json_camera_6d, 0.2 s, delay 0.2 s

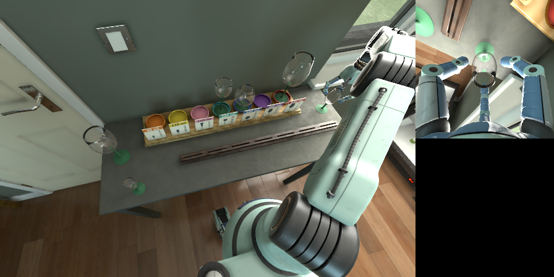R 607 -213 792, 0 48 88, -23 -86 46, 67, tips 0 -42 146, 36 20 147, -36 21 147. Base. Head -14 62. Camera 717, 0 -47 -88
{"arm": {"position": [0.607, -0.213, 0.792], "rotation": [-0.973, 0.205, -0.109, -0.233, -0.856, 0.462], "gripper": 0.067, "thumb": [0.000, -0.042, 0.146], "index": [0.036, 0.020, 0.147], "middle": [-0.036, 0.021, 0.147]}, "base": [0.000, 0.000, 0.000], "head": [-0.240, 1.086]}

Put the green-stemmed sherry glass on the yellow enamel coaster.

{"arm": {"position": [0.607, -0.206, 0.805], "rotation": [-0.973, 0.206, -0.108, -0.232, -0.856, 0.462], "gripper": 0.067, "thumb": [0.000, -0.042, 0.146], "index": [0.036, 0.021, 0.147], "middle": [-0.036, 0.021, 0.147]}, "base": [0.000, 0.000, 0.000], "head": [-0.238, 1.086]}
